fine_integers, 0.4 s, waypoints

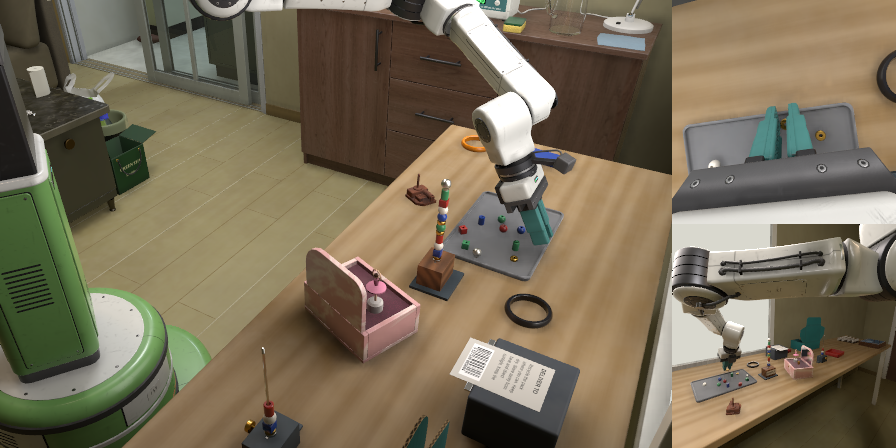R 765 -432 806, 27 -40 -87, -83 -56 0, 13. Base. Camera 60 -1052 1413, 36 75 -56, 90 -43 0
76474,-43242,80558,25023,-13321,6494,1304,0,0,0

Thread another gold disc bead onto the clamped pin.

71501,-45664,87856,25041,-13325,6490,993,0,-2,0
